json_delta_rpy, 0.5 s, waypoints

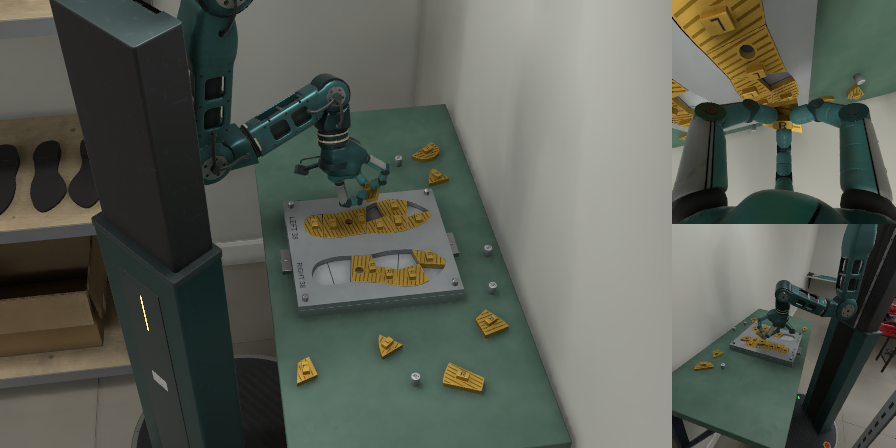R 314 -127 101, 46 -24 -86, 89 21 41, 16, tips 0 -18 136, 14 8 136, -13 7 136. Base. Camera -733 -1008 1339, 52 49 -70, 68 -73 0

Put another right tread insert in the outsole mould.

{"arm": {"position": {"x": -24.9, "y": -39.6, "z": 2.8}, "rotation": {"roll": 25.7, "pitch": -5.9, "yaw": -54.3}, "grip": 0.01, "thumb": {"thumb_x": 0.0, "thumb_y": 18.4, "thumb_z": -13.8}, "index": {"index_x": -23.5, "index_y": -13.0, "index_z": -22.5}, "middle": {"middle_x": 24.0, "middle_y": -14.0, "middle_z": -23.7}}}
